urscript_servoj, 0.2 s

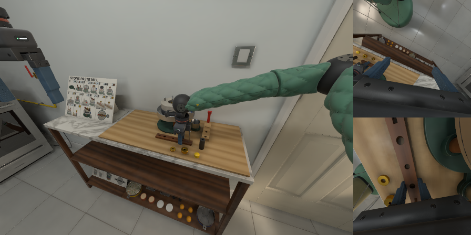R joints 111 28 -110 117 -78 73 9, 626 13 26, 0 0 -100, 97 -25 0, 29. L joints 156 74 -108 135 136 -109 66, 376 347 354, 0 0 -100, 0 100 0, 110. Torso joints 445. Camera 149 9 448, 86 5 -51, 6 -100 0
servoj([1.9351, 0.4837, -1.9251, 2.0489, -1.3630, 1.2668, 0.1579]) # right
rq_move(187) # right
servoj([2.7205, 1.2975, -1.8784, 2.3502, 2.3660, -1.9110, 1.1469]) # left
rq_move(0) # left
set_torso([0.445])

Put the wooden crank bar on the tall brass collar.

servoj([1.9511, 0.4886, -1.9075, 2.0446, -1.3373, 1.2867, 0.1475]) # right
rq_move(210) # right
